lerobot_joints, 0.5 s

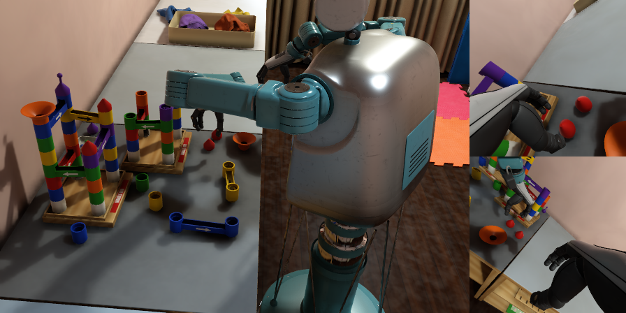R joints 69 73 -69 127 62 -55 28, 460 -251 899, 0 0 -100, 87 50 0, 57, tips 15 11 124, 21 82 126, 4 83 126. L joints 94 14 -110 99 43 -76 104, 522 22 819, 0 0 -100, -100 -9 0, 57, tips 15 -11 125, 21 -83 126, 4 -83 126. Torso joints 256. Base. Camera -381 1066 1663, 50 -66 -57, -78 -63 4
{"right_j1.pos": 69.3, "right_j2.pos": 72.7, "right_j3.pos": -68.6, "right_j4.pos": 127.0, "right_j5.pos": 61.6, "right_j6.pos": -55.3, "right_j7.pos": 28.4, "right_grip.pos": 59, "right_thumb_x.pos": 14.9, "right_thumb_y.pos": 10.6, "right_thumb_z.pos": 124.3, "right_index_x.pos": 21.3, "right_index_y.pos": 82.5, "right_index_z.pos": 125.5, "right_middle_x.pos": 3.9, "right_middle_y.pos": 82.7, "right_middle_z.pos": 125.7, "left_j1.pos": 94.1, "left_j2.pos": 13.7, "left_j3.pos": -110.0, "left_j4.pos": 98.7, "left_j5.pos": 42.6, "left_j6.pos": -75.8, "left_j7.pos": 104.4, "left_grip.pos": 59, "left_thumb_x.pos": 15.1, "left_thumb_y.pos": -10.9, "left_thumb_z.pos": 124.5, "left_index_x.pos": 21.1, "left_index_y.pos": -82.6, "left_index_z.pos": 125.6, "left_middle_x.pos": 4.0, "left_middle_y.pos": -82.8, "left_middle_z.pos": 125.8, "t1.pos": 255.8, "forward.pos": 0.0, "left.pos": 0.0, "turn_left.pos": 0.0}

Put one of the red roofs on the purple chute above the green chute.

{"right_j1.pos": 69.2, "right_j2.pos": 72.7, "right_j3.pos": -68.6, "right_j4.pos": 127.0, "right_j5.pos": 61.6, "right_j6.pos": -55.3, "right_j7.pos": 28.3, "right_grip.pos": 60, "right_thumb_x.pos": 14.9, "right_thumb_y.pos": 9.9, "right_thumb_z.pos": 124.3, "right_index_x.pos": 21.3, "right_index_y.pos": 82.1, "right_index_z.pos": 125.6, "right_middle_x.pos": 4.2, "right_middle_y.pos": 82.9, "right_middle_z.pos": 125.7, "left_j1.pos": 91.7, "left_j2.pos": 12.6, "left_j3.pos": -112.6, "left_j4.pos": 96.1, "left_j5.pos": 39.3, "left_j6.pos": -73.1, "left_j7.pos": 106.0, "left_grip.pos": 48, "left_thumb_x.pos": 15.1, "left_thumb_y.pos": -15.9, "left_thumb_z.pos": 124.5, "left_index_x.pos": 21.1, "left_index_y.pos": -77.7, "left_index_z.pos": 125.6, "left_middle_x.pos": 4.0, "left_middle_y.pos": -76.8, "left_middle_z.pos": 125.8, "t1.pos": 256.1, "forward.pos": 0.0, "left.pos": -0.1, "turn_left.pos": 0.0}
